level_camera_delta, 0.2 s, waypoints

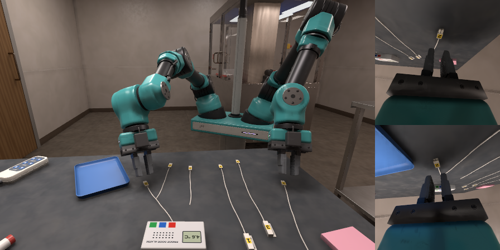R -114 275 464, 23 86 -45, 89 0 45, 17. L 261 271 460, -11 87 -49, 98 0 -22, 17. Camera 323, 0 31 95, 100 0 0

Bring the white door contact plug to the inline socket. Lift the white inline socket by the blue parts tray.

R507523494500498500501 L498528499
